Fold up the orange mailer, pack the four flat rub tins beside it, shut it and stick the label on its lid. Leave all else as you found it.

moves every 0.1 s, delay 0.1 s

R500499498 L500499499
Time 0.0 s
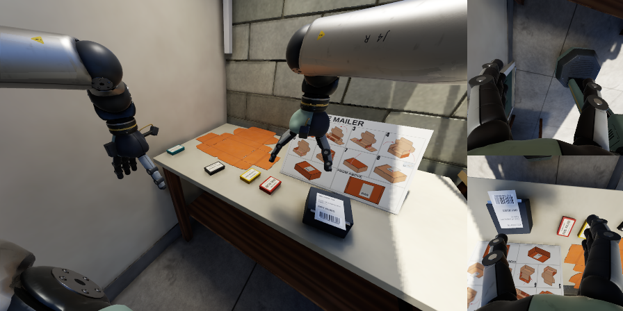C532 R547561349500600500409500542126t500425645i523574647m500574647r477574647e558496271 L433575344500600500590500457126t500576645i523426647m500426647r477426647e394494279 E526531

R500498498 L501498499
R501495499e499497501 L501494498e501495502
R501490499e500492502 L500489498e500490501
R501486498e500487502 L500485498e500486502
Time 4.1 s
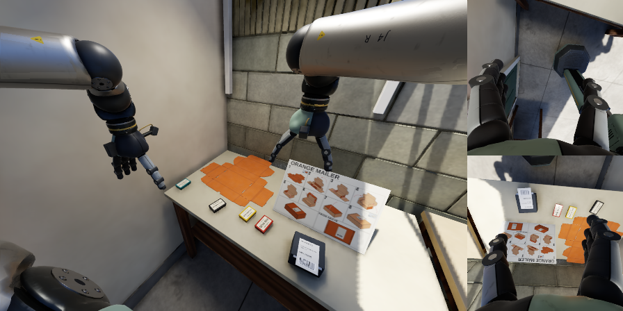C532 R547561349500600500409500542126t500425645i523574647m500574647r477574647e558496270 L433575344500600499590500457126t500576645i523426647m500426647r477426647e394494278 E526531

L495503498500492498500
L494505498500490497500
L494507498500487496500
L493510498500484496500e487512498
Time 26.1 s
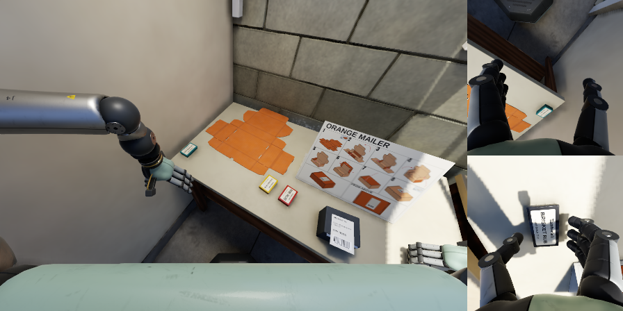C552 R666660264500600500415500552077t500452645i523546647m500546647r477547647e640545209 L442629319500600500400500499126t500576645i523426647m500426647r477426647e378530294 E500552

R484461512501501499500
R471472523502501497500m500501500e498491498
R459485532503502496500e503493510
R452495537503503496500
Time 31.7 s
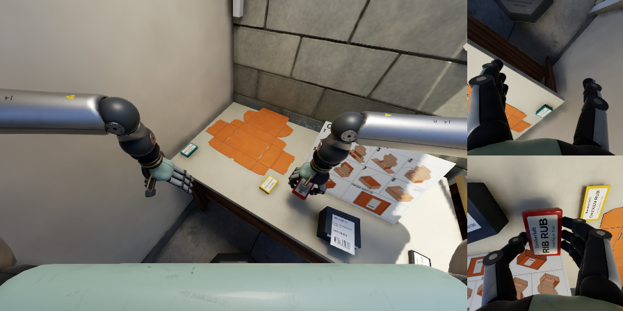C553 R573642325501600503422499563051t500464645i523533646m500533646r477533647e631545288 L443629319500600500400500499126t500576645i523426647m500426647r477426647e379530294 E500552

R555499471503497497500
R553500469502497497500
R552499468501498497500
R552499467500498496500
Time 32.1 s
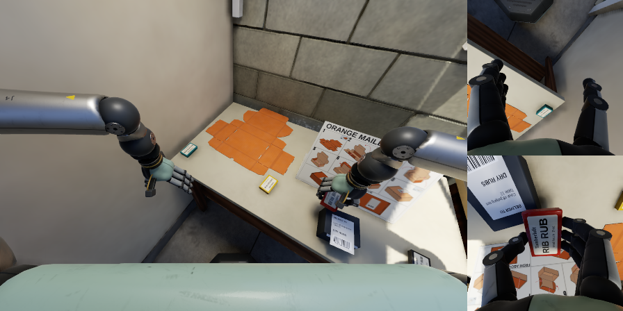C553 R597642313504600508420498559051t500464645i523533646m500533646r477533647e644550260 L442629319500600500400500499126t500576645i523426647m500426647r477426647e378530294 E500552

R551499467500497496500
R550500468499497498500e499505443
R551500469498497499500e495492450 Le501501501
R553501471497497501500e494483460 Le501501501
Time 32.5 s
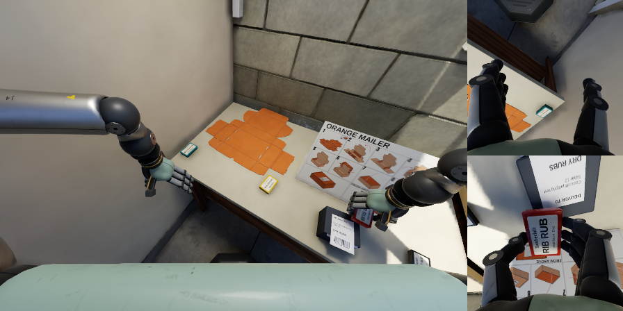C552 R620642300507599508417501556051t500464645i523533646m500533646r477533647e646556231 L442629319500600500400500499126t500576645i523426647m500426647r477426647e378530294 E500552

R552504474496498503500e494479473
R545514479495498504500e498481491
R534525486496498504500
R519534493498499503500
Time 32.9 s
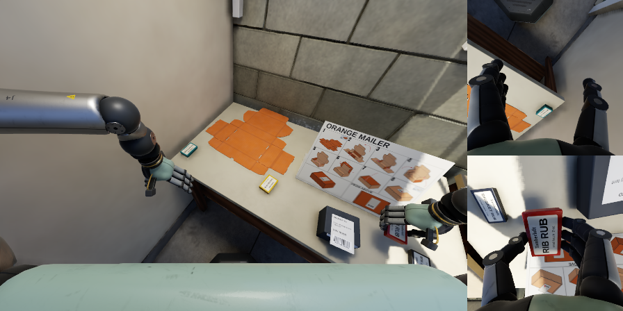C552 R642645289503600503415501553051t500464645i523533646m500533646r477533647e644549219 L442629319500600500400500499126t500576645i523426647m500426647r477426647e379530295 E500552

R506538497
R500539498
R499536498500500499500
R498525498
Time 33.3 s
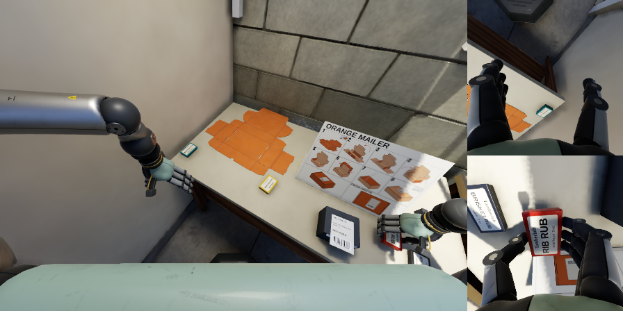C552 R648662287500600500415499552051t500464645i523533646m500533646r477533647e645550224 L442630319500600500400500499126t500576645i523426647m500426647r477426647e378530294 E500552

R498512499
R499504499
R499501499
R499500499
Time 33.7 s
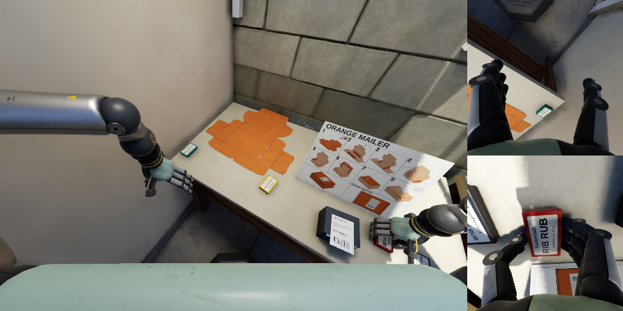C552 R647670287500600500415500552051t500464645i523533646m500533646r477533647e646551228 L442630319500600500400500499126t500576645i523426647m500426647r477426647e378530294 E500552

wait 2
Rt500506499i500497500m500497500r500496499
R499499499t500501500i500500501m500500501r500500501
Rt500499500i500501500m500501500r500501500
Rr500501500
R499499500t500499500i500501500m500501500r500501500
R499498500t500499500i500501500m500501500r500501500
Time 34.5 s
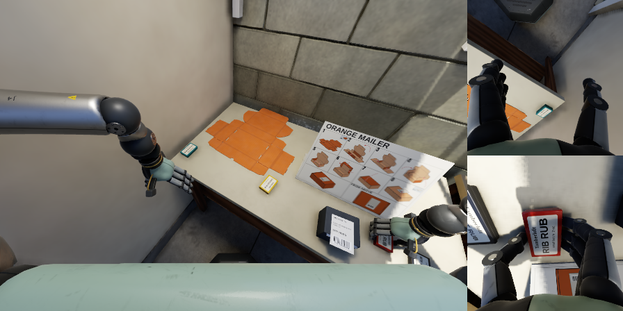C552 R647670287500600500415500552054t500462645i523534647m500534647r477534647e646551228 L442630319500600500400500499126t500576645i523426647m500426647r477426647e379530294 E500552

Rt500495500i500505500m500505500r500505500
R499494499t500491500i500509500m500509500r500509500
R499478499t500489500i500511500m500511500r500512500
R499461499t500490500i500511500m500511500r500511500e497497480
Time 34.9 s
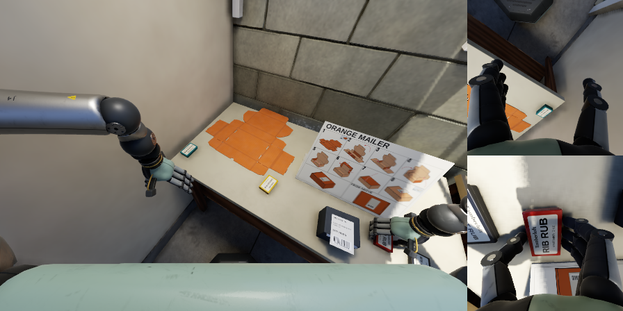C552 R647669287500600500415500552062t500458645i523538647m500538647r477538647e646551228 L442630319500600500400500499126t500576645i523426647m500426647r477426647e378530294 E500552

R499453499t500494500
R496454500
R483460504502501498500
R468470511504501495500e499488498
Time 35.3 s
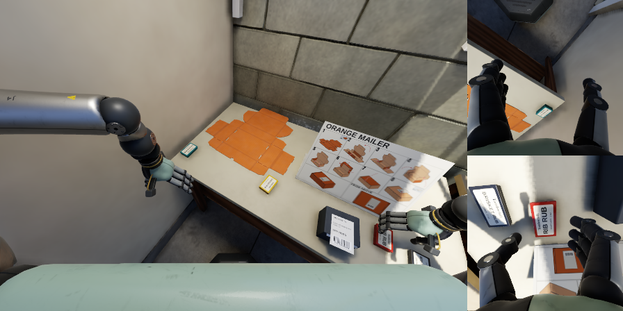C552 R647650287500600501415500552081t500450645i523548647m500548647r477548647e644549220 L442630319500600500400500499126t500576645i523426647m500426647r477426647e378530295 E500552

R455483518504502494500e503490516
R447495523504502495500
R446499527503502498500
R446499530502503501500
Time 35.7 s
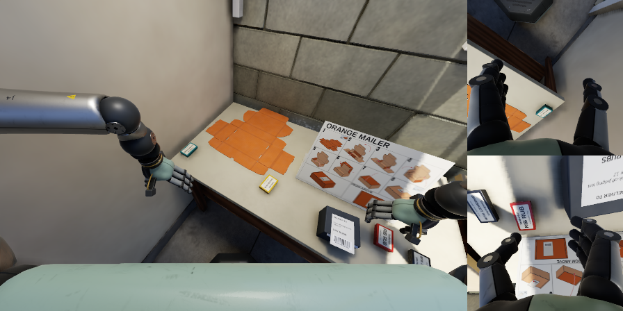C552 R629642295508599507416503554081t500450645i523549647m500549647r477549647e645546225 L442629319500600500400500499126t500576645i523426647m500426647r477426647e379530295 E500552

R448500530501503502500
R447500531500503503500
R447499531500503503500e494518563
R446499531500503503500e487509566
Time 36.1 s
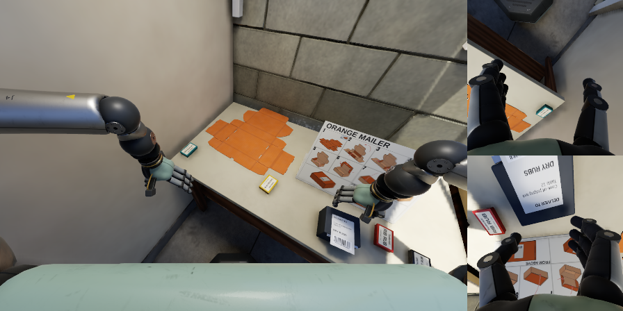C552 R606642308506599508419500558081t500450645i523549647m500549647r477549647e646554248 L442629319500600500400500499126t500576645i523426647m500426647r477426647e379530294 E500552

R447499530499502502500e481502567
R447500529498502502500e475493567
R446500529498503502500e469485564 Le499501500
R446499528499503502500e463477561 Le500501501
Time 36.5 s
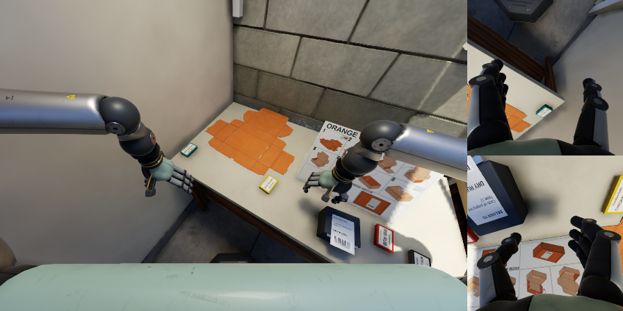C553 R582642321503600506421499561081t500450645i523549647m500549647r477549647e638555277 L442629319500600500400500499126t500576645i523426647m500426647r477426647e379530294 E500552

R446500527498503502500e456471557
R448500528498503501500e453475551
R448501527498502501500e452489544
R451506524498502502500e452497537
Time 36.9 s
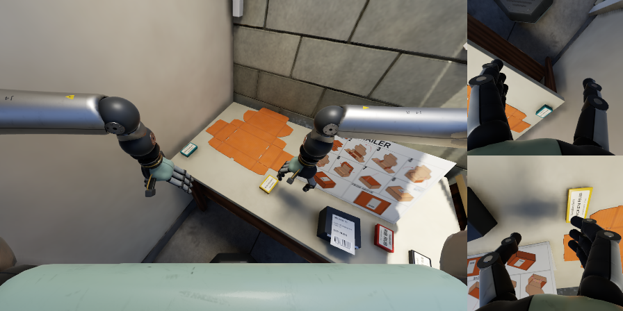C553 R559642334502600503424499565081t500450645i523549647m500549647r477549647e619544302 L442629319500600500400500499126t500576645i523426647m500426647r477426647e379530294 E500552

R466519516e465506525
R483528508500501501500
R495521502
R500507500
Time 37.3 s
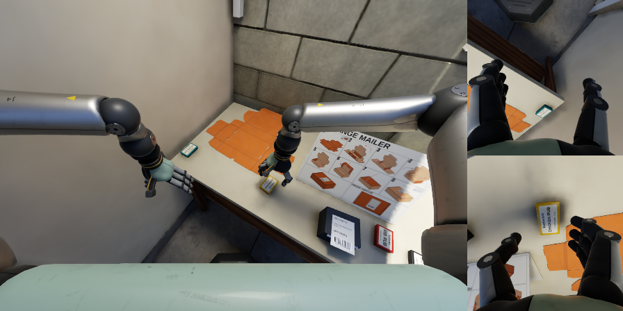C553 R543650341500600500425500567081t500450645i523549647m500549647r477549647e604547314 L443630318500600500400500499126t500576645i523426647m500426647r477426647e379530294 E500552

hold
hold
R498513502500499500500t500503500i500499500m500499500
R497527504500498500500t500507500i500495500m500495500r500496500
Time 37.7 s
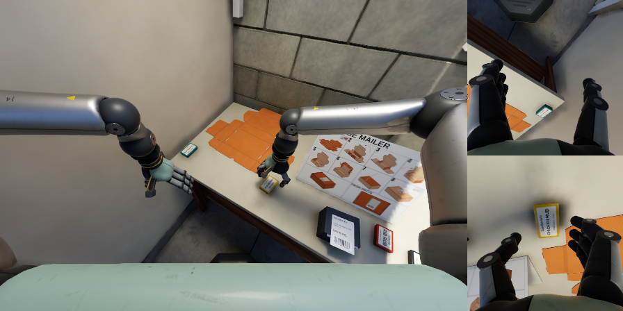C553 R543652342500600500426500567081t500450645i523549647m500549647r477549647e603548315 L443630319500600500400500499126t500576645i523426647m500426647r477426647e379530294 E500552

R498532503t500510500i500492500m500492500r500493500
R500530501t500510500i500489500m500489500r500490500
R501522499t500508500i500489500m500489500r500489500
R501514499t500506500i500490500m500490500r500489500
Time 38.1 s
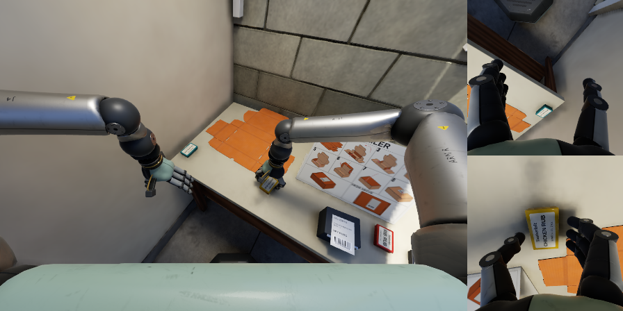C553 R542665343500600500425500566067t500457645i523542647m500542647r477543647e599556316 L443630319500600500400500499126t500576645i523426647m500426647r477426647e379530294 E500552

R500506499i500495500m500495500r500495500
Rt500505500i500496500m500496500r500495500
R500499499t500501500i500499500m500499500r500499500
Rt500508499i500496499m500495499r500495499
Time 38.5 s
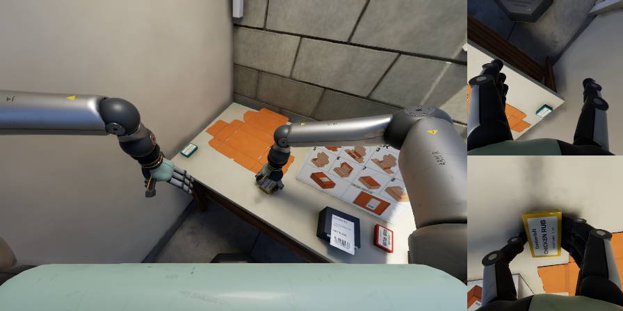C553 R542669344500600500424500566054t500462645i523534647m500534647r477534647e599559317 L443630319500600500400500499126t500576645i523426647m500426647r477426647e379530294 E500552

Rt500515496i500492498m500492498r500492498
Rt500519496i500490498m500490498r500490498
Rt500516496i500492498m500491498r500492498
Ri500491499r500491499
R500497499t500514498i500492499m500492499r500492499e497496502
R500486499t500513498
